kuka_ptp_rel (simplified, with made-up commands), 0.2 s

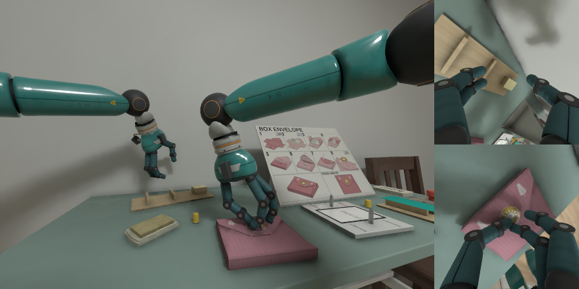R joints 117 28 -86 81 -90 95 7, 509 -3 35, 4 -28 -96, -33 -91 25, 7, tips 0 0 142, 12 37 146, -12 11 144. L joints 89 69 -52 87 -109 66 27, 695 273 110, 55 -12 -83, 80 -19 56, 67, tips 0 43 142, 12 -41 143, -12 -41 143. Torso joints 392. Base. Head 9 0. Camera 185 14 190, 99 15 0, 15 -99 0

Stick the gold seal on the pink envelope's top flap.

R: GRIP(27.1)
R: SET_thumb({thumb_x 0.0, thumb_y -11.0, thumb_z 3.7})
R: SET_middle({middle_x 0.0, middle_y 6.1, middle_z 0.1})
L: GRIP(67.2)
